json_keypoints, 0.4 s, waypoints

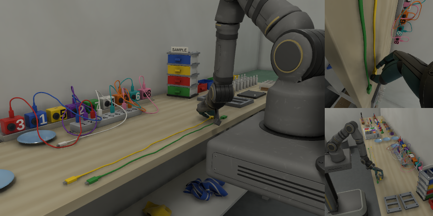R 420 -271 10, 1 -76 -65, 100 1 0, 12, tips 13 22 104, 13 56 105, 5 36 62. Base. Camera -90 646 326, 61 -75 -26, -77 -63 0
{"arm": {"points": [419.0, -179.6, 87.6, 404.2, -271.5, 10.2, 435.9, -271.1, 10.2], "thumb": [12.8, 22.1, 104.2], "index": [13.2, 56.3, 105.2], "middle": [5.2, 36.4, 62.3]}, "base": [0.0, 0.0, 0.000]}

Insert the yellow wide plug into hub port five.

{"arm": {"points": [418.7, -179.8, 85.6, 405.6, -271.6, 8.1, 434.2, -271.2, 8.1], "thumb": [12.8, 24.8, 104.6], "index": [12.9, 53.5, 105.5], "middle": [5.6, 36.2, 62.0]}, "base": [0.0, -0.1, 0.000]}
